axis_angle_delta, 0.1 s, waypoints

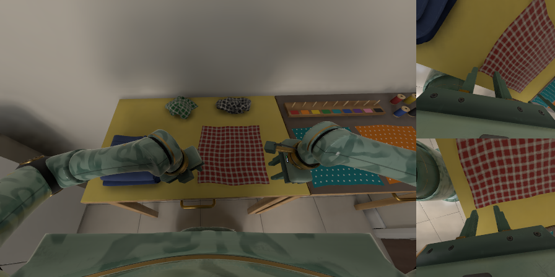R 334 -213 827, 9 15 -98, 100 -1 9, 35. L 330 48 830, 16 -25 -96, 39 -87 29, 35. Base. Head 0 58. Camera 157 0 1305, 53 0 -85, 0 -100 0

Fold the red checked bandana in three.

right position: 1.6 0.0 0.7; rotation: 0.76 -0.65 0.01 1.8
left position: 1.8 -0.3 0.9; rotation: 0.34 -0.06 -0.94 8.8
base: 0.0 0.0 0.0
head: -0.2 0.0
